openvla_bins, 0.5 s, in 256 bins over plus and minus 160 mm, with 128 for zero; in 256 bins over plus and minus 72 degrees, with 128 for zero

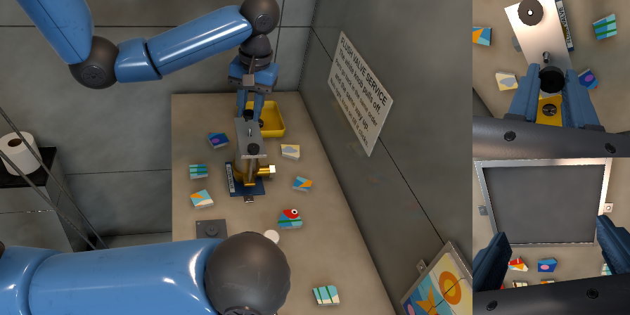R -4 265 482, -6 72 69, -29 -68 68, 94. L 30 -103 846, -6 73 69, -93 -28 22, 27. Base. Camera 722, 6 -72 -69

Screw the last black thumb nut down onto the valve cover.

128 128 128 128 128 128 255 124 120 168 130 117 118 41 128 128 128
